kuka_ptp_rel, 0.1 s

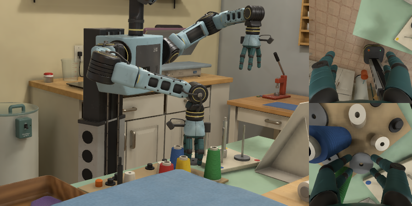R joints 91 62 -105 104 86 -76 -80, 465 -289 56, 0 0 -100, -53 85 0, 41, tips 19 -26 131, 19 31 131, -19 31 131, -19 -27 131. L joints 142 57 -124 99 117 -98 126, 449 298 316, 0 0 -100, 0 -100 0, 112, tips 19 66 131, 19 -66 131, -19 -66 131, -19 66 131. Torso joints 710. Base. Camera 1076 -1655 524, -48 86 -19, 87 49 3

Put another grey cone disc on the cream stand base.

R: PTP_REL {A1 1.88, A2 0.02, A3 1.63, A4 0.53, A5 1.60, A6 -2.85, A7 0.16}
R: GRIP(26.0)
